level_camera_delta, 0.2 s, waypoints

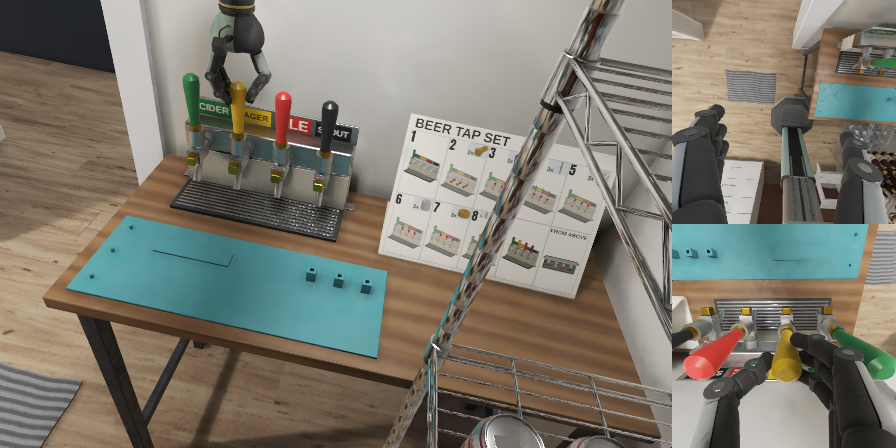R -135 395 797, 1 100 -1, -99 1 10, 26, tips 0 -20 145, 23 16 146, 0 24 147, -23 17 146. L -573 128 760, 0 100 0, 98 0 -17, 126, tips 0 76 145, 23 -74 147, 0 -74 147, -23 -74 147. Base. Camera 671, 8 66 75, 99 -12 0

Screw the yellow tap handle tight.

R498501497500599499485t500510496i500498499m500487496r500497500 L500500500500500500500 B500500500
